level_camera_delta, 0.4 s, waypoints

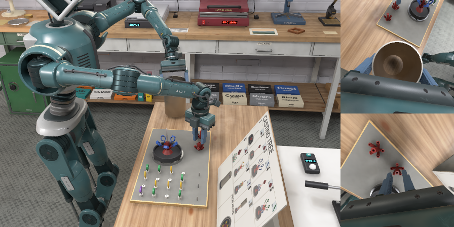R 96 800 1119, 0 100 0, 77 0 -64, 27. L 4 718 1411, 7 83 -56, -99 0 -14, 99. Base. Camera 866, -1 52 85, 100 2 0

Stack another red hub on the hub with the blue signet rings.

R500516500500500500500 L500497500500500500487 B500500500
